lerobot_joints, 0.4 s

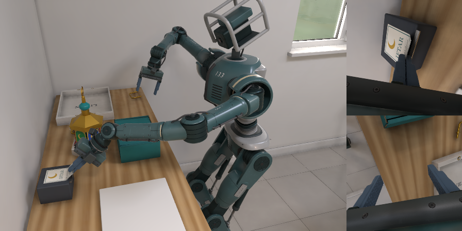R joints 134 60 -123 128 -86 73 -29, 408 -233 185, 32 3 -95, 95 6 32, 88. L joints 86 31 -96 58 -123 42 -44, 753 260 97, 75 3 -67, -67 -1 -75, 0. Torso joints 389. Base. Camera 571 1170 754, -19 -87 -45, -98 21 0
{"right_j1.pos": 133.6, "right_j2.pos": 60.2, "right_j3.pos": -122.9, "right_j4.pos": 128.2, "right_j5.pos": -86.0, "right_j6.pos": 72.7, "right_j7.pos": -29.4, "right_grip.pos": 80, "left_j1.pos": 85.6, "left_j2.pos": 31.0, "left_j3.pos": -95.8, "left_j4.pos": 58.3, "left_j5.pos": -122.6, "left_j6.pos": 42.1, "left_j7.pos": -44.0, "left_grip.pos": 0, "t1.pos": 389.4, "forward.pos": 0.0, "left.pos": 0.0, "turn_left.pos": 0.0}

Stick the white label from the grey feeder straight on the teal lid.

{"right_j1.pos": 133.6, "right_j2.pos": 60.2, "right_j3.pos": -122.9, "right_j4.pos": 128.2, "right_j5.pos": -86.0, "right_j6.pos": 72.7, "right_j7.pos": -29.4, "right_grip.pos": 80, "left_j1.pos": 85.8, "left_j2.pos": 31.3, "left_j3.pos": -95.8, "left_j4.pos": 58.8, "left_j5.pos": -122.7, "left_j6.pos": 42.3, "left_j7.pos": -43.8, "left_grip.pos": 0, "t1.pos": 389.5, "forward.pos": 0.0, "left.pos": 0.0, "turn_left.pos": 0.0}
